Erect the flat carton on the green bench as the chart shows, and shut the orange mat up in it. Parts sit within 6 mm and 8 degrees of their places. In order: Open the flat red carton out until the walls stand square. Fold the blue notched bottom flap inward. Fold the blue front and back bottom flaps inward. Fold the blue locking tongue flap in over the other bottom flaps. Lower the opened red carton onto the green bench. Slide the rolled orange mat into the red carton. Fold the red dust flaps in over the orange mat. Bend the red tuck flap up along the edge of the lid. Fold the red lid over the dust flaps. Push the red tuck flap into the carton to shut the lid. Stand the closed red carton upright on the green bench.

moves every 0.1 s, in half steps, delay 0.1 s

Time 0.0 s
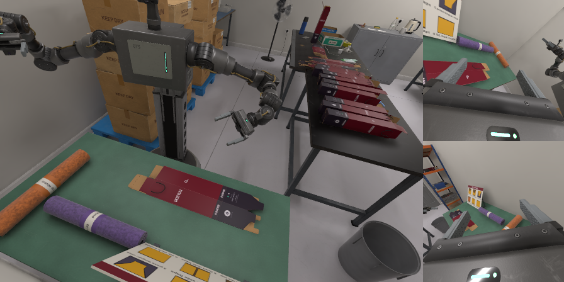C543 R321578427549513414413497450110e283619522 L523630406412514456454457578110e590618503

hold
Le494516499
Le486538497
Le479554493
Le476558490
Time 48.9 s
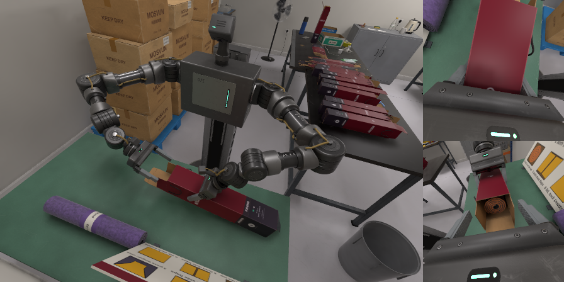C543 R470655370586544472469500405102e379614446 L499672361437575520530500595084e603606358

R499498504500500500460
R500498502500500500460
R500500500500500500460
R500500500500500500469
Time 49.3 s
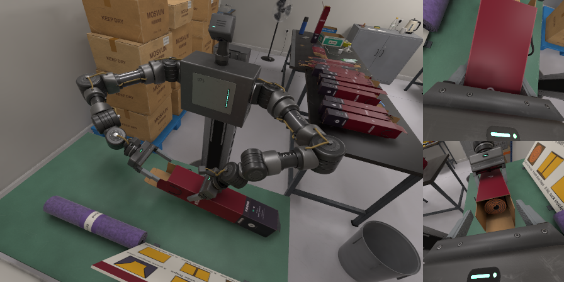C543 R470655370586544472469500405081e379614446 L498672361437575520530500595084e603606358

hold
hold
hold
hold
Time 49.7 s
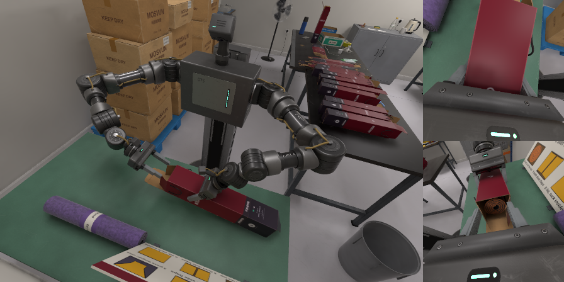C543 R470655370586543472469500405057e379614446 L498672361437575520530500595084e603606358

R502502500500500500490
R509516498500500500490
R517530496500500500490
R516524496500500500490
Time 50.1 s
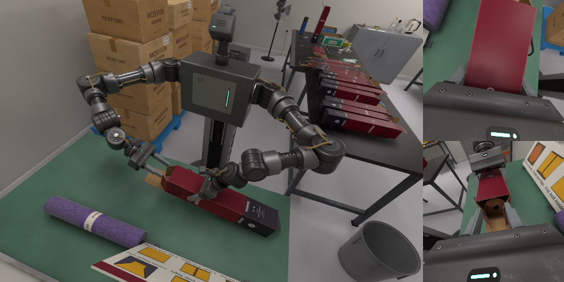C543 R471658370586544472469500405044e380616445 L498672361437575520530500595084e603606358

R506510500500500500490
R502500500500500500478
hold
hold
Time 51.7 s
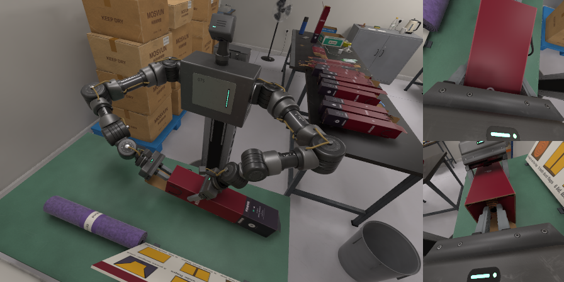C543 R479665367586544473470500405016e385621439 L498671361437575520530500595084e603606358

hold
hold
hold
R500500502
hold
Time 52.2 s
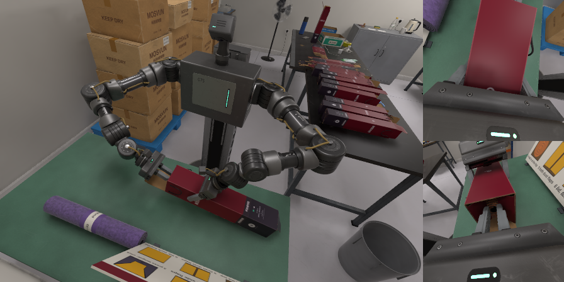C543 R479665367586544473469500405016e385621439 L498672361437575520530500595084e603606358

hold
hold
hold
R459492514
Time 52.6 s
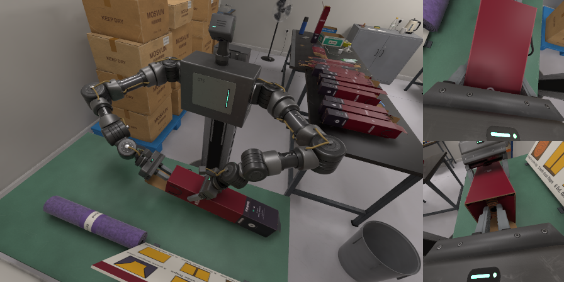C543 R479665367586544473470500405016e385621439 L498672361437575520530500595084e603606358

R423486526502502499536
R417482526525514492500
R441488520553528485500
R460490512571536481500
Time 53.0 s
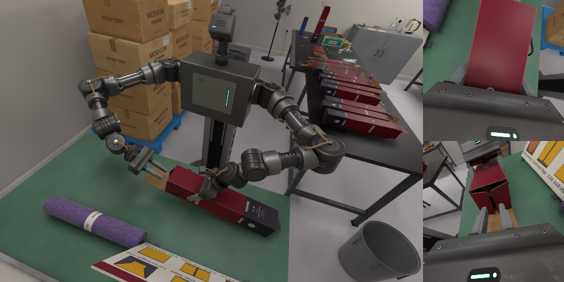C543 R466663372586544472461517409039e378619448 L498671362436575520530500595084e603607358

R464492511578540479500
R466492512578542477500e485498525
R464492513578542479500
R464492511578542479500
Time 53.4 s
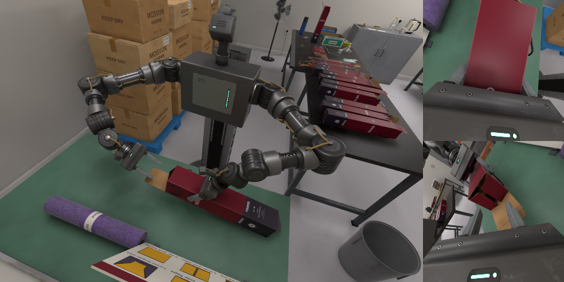C543 R458661374584546472446569452052e375619453 L498671361437575520530500595084e603607358

R466492512578542479500
R468496512578542477500
R468500511573540479500
R475522508552526489500
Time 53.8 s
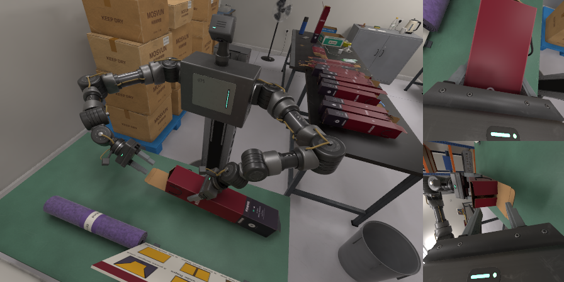C543 R452660376584548473451587503052e374620457 L498672361437575520530500595084e603607358

R491542504525512500500
R527542492507504504500
R560526482
R574510478
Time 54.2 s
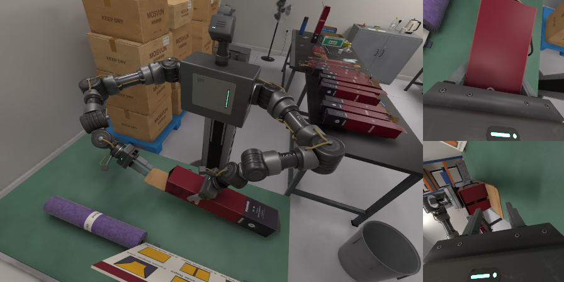C543 R455667375582551474452586515052e376623453 L498672361437575520530500595084e603607358

R569504478
R560500482500500500500
R553496485e523500465
R535486490
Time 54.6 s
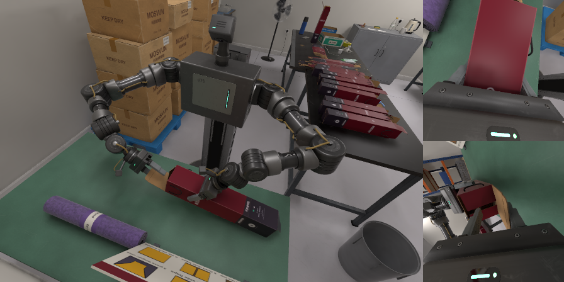C543 R469668370582551474451586516052e381625445 L498671361436575520530500595084e603607358

R520478495
R506482500
hold
hold
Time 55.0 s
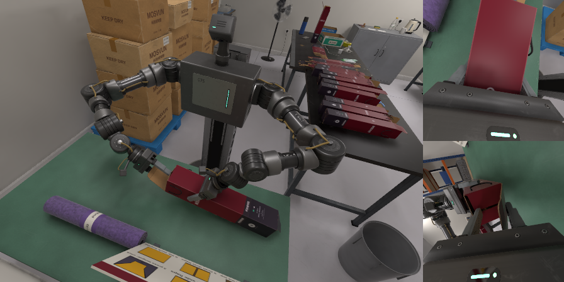C543 R471665370582551474451586515052e382624444 L498671361437575520530500595084e603607358

hold
hold
hold
R502488500499500498500
R504476501496500491500
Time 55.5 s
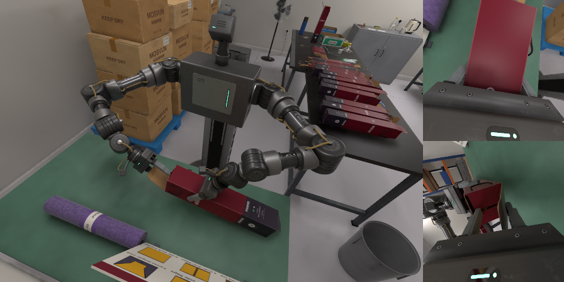C543 R471664370582551474452586515052e382624444 L498671361437575520530500595084e603607358

R508464500493500480500
R508464500491500469500
R506474500491500469500
R502484499492500475500
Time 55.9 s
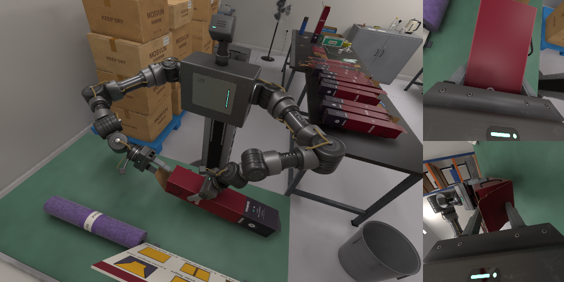C543 R472658370589537472465593511052e381629448 L498672361437575520530500595084e603607358

R504490499493500480500
R506492500493500480500
R509490498494500482500
R509488498495500486500
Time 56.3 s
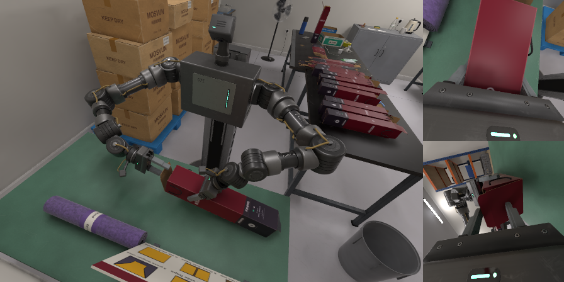C543 R473656369593521470480598506052e381636450 L498672361437575520530500595084e603606358

R513492497
R516496496
R518504494501500504500
R516510496503500511500
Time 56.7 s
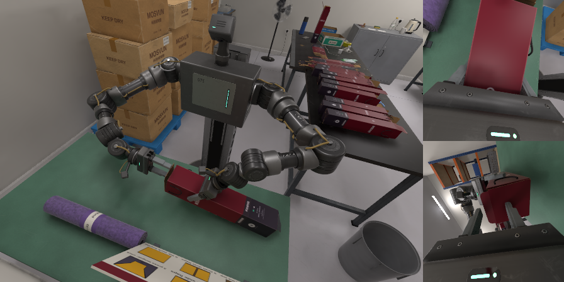C543 R475655369594518470483598505052e383637449 L498672361437575520530500595084e603607358

R511512499506500518500
R504514501508500525500
R501516502508500527500
R500514502508500527500
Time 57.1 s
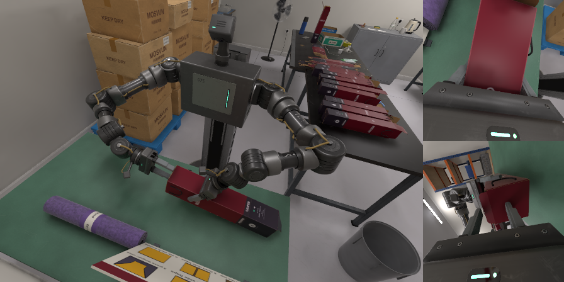C543 R477658368591531471470595509051e383631445 L499672361437575520530500595084e603606358

R498512501507500520500
R493510502505500514500
R488508505500500500500
R486508507497500489500
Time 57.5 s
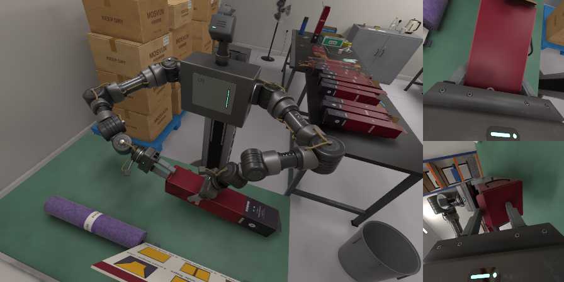C543 R476659368586543472459590513053e383627443 L498672361437575520530500595084e603606358

R486510507496500483500
R488510505496500484500
R495512503496500491500
R502512500497500495500
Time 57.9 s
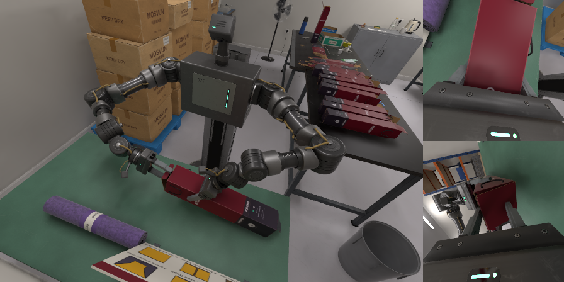C543 R473662369590533471469594510052e382633447 L498672361437575520530500595084e603606358

R509508498499500498500
R513502497499500498500
R513490497498500493500
R513478497496500491500
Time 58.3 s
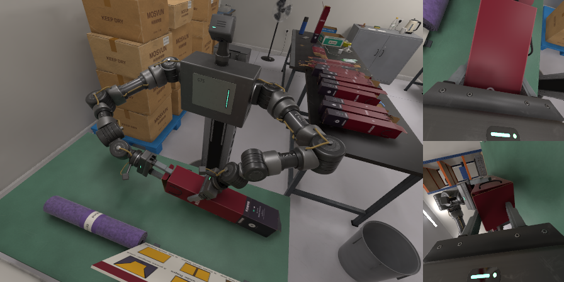C543 R475663369590531471470595509053e383634447 L499672361437575520530500595084e603606358

R511472499497500487500
R509468498495500486500
R504476499495500486500e499508506
R506482500495500488500
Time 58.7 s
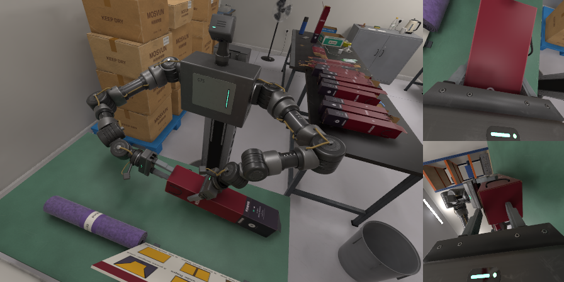C543 R476658368593524470477597507052e383636448 L499671361437575520530500595084e603606358

R504488501498500491500
R504492499
hold
hold
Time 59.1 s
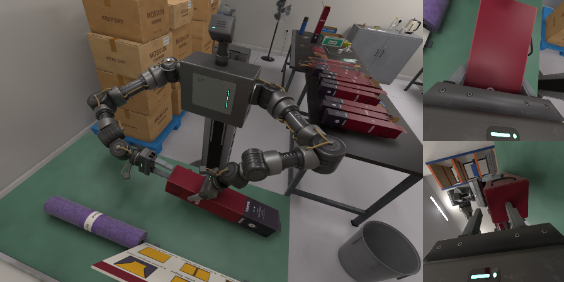C543 R476656368593519470482598506052e383637448 L499671361437575520530500595084e603606358

hold
R472502512500500502500
R437504521502500509540 L495496503
R408500530506500518540 L482478506503500505500
R401492533508500525540 L468454512505500514500
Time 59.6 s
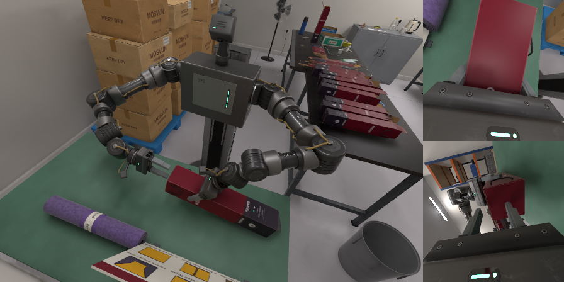C543 R469657370593523470478597507052e378632453 L498671361436575520530500595084e603606358

R398486534509500529540 L455434515507500520500
R400486535511500532539 L452422519508500525500
R400486535510500534500 L450416516508502527500
R398486534510498534500 L452416517507502529500
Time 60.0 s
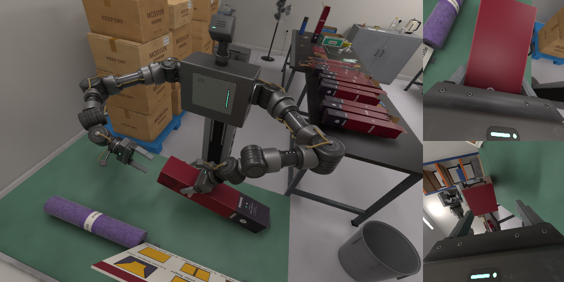C543 R449655377586543472459590513107e372618461 L489658364426563524530500595084e603607358

R397486534511498532500 L455420513508500527500
R405486532511500530500e491430520 L462424513508500527500
R437490521507500520500 L475422508509500529500
R475496510 L495422503509500529500
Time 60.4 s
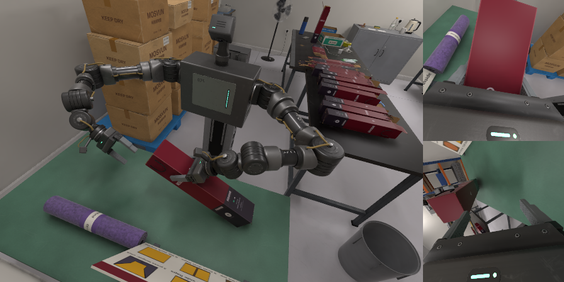C543 R428652384575562475441579519110e369606466 L480641367414542528531500595085e603610358

L524432494508500525500
L547446487505500520500
L558456484506500516500e562500522
L560456482506500518500
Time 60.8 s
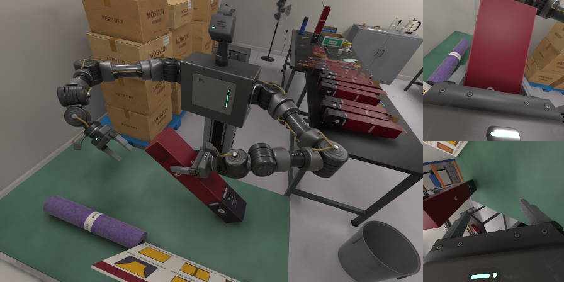C543 R428652384574563476440578519110e369606465 L485630365408527529530500595084e613613362

L560460482506500518500
L562464483506500518500
L565466481506502518500
L565464481506502518500
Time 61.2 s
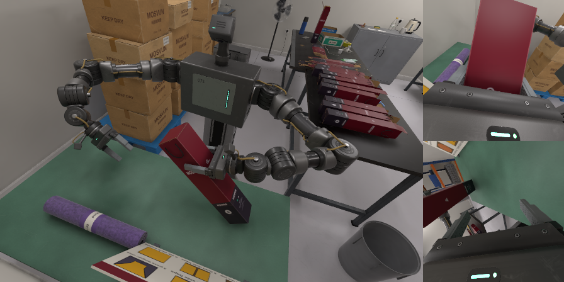C543 R428652384574563476440578519110e369606465 L498622362406514530530500595084e625616367

L563468479506500518500
L563470481506500518500
L565472481506500518500
L567472480505500520500
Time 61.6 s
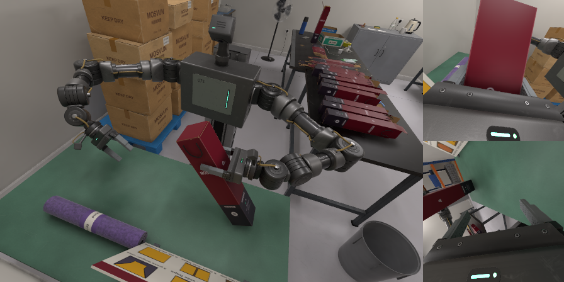C543 R428652384574563476440578519110e369606465 L512616357405498531531500595084e635619374

L583470474508500525500
L601468470509500531500e547520543
L609474468510500534500e539522541
L605482469510500534500
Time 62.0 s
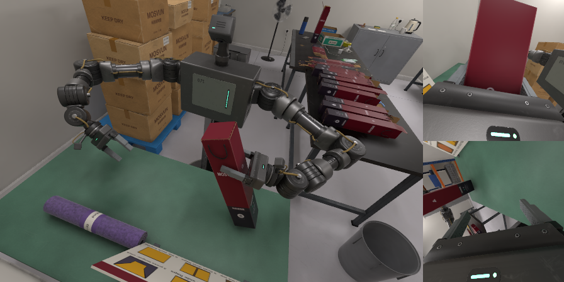C543 R428652384574563476440578519110e369606465 L528611352407480530530500595084e644623382

L597490469511500532500
L590494471509500529500
L583500474507500529500
L573502479506502524500
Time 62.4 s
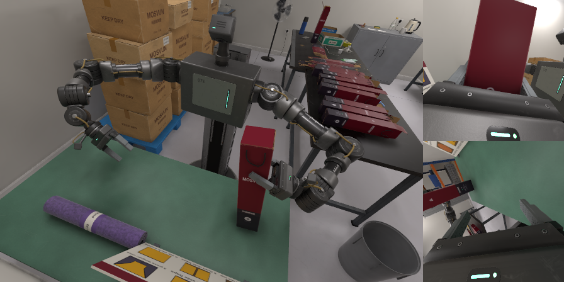C543 R428652384574563476440578519110e369606465 L550609345414457527530500595084e646631387

L544502489504502516500
L516500494
hold
L496496501
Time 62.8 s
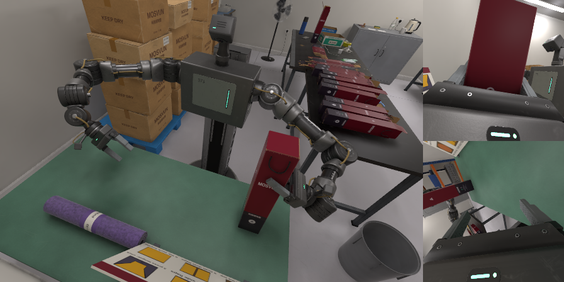C543 R428652384574563476440578519110e369606465 L555610343417451527531501595084e645636387

hold
L500496502501500502500
hold
L498500501500500502525
